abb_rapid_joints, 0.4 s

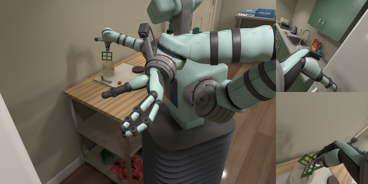R joints -29 64 55 80 56 -101 111, 130 -844 219, 12 -24 -96, -47 -87 16, 2, tips 13 33 105, 20 49 106, 6 45 105. L joints 37 143 2 136 -133 91 -29, 391 363 563, 96 4 -27, 5 -100 5, 81, tips 13 10 103, 18 -89 104, 3 -89 105. Torso joints 273. Base. Camera 456 650 779, -30 -80 -53, -93 37 -4
T_ROB_R: MoveAbsJ [-29.2,64.3,55.3,80.4,56.0,-101.4,111.0], vmax, fine, tool0;
T_ROB_R: g_MoveTo 1.7;
T_ROB_R: Set_thumb [13.0,32.8,105.1];
T_ROB_R: Set_index [20.2,49.3,105.9];
T_ROB_R: Set_middle [5.8,44.8,105.4];
T_ROB_L: MoveAbsJ [37.1,142.8,2.4,135.9,-132.8,91.4,-28.7], vmax, fine, tool0;
T_ROB_L: g_MoveTo 80.6;
T_ROB_L: Set_thumb [12.7,10.3,103.3];
T_ROB_L: Set_index [17.8,-89.0,104.3];
T_ROB_L: Set_middle [3.4,-89.5,105.3];
Set_torso [272.9];
Set_base [0.0,0.0,0.0];

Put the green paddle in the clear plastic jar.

T_ROB_R: MoveAbsJ [-31.0,61.5,54.5,84.1,55.7,-101.2,113.0], vmax, fine, tool0;
T_ROB_R: g_MoveTo 0.0;
T_ROB_R: Set_thumb [13.8,39.8,103.0];
T_ROB_R: Set_index [19.0,43.7,104.0];
T_ROB_R: Set_middle [5.6,42.8,104.5];
T_ROB_L: MoveAbsJ [37.2,142.8,2.4,135.8,-132.8,91.4,-28.8], vmax, fine, tool0;
Set_base [0.1,0.1,0.0];
